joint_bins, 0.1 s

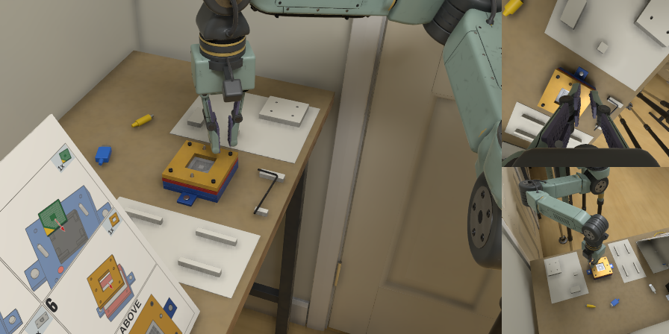R joints 90 102 -76 112 -73 98 -84, 596 -238 63, 0 0 -100, -95 -31 0, 16. Torso joints 545. Base. Camera 494 461 594, 6 -76 -64, -99 -10 3

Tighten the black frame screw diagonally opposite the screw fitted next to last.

129 129 128 130 129 127 89 34 128 128 128 128
